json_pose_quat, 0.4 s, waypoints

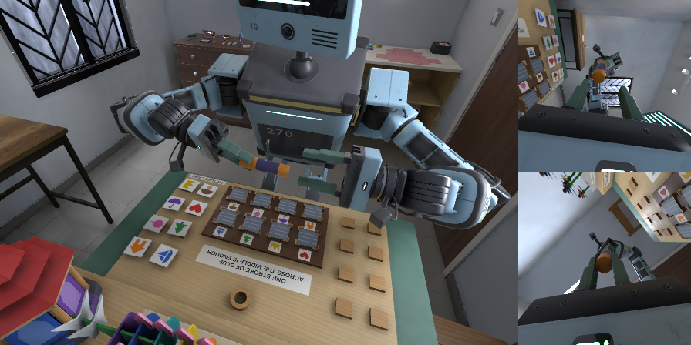R 493 -38 1120, 21 96 -19, -49 -6 -87, 25. L 485 82 1127, 0 -100 0, -18 0 98, 52. Base. Camera 880 101 1434, -74 -22 -64, -30 95 2
{"right": {"position": [0.493, -0.038, 1.120], "rotation": [0.632, -0.724, 0.264, 0.082], "gripper": 0.025}, "left": {"position": [0.485, 0.082, 1.127], "rotation": [0.705, 0.704, -0.064, 0.062], "gripper": 0.052}, "base": [0.000, 0.000, 0.000]}

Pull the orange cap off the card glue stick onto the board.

{"right": {"position": [0.487, -0.039, 1.125], "rotation": [0.652, -0.702, 0.273, 0.091], "gripper": 0.016}, "left": {"position": [0.485, 0.079, 1.127], "rotation": [0.705, 0.703, -0.064, 0.063]}}
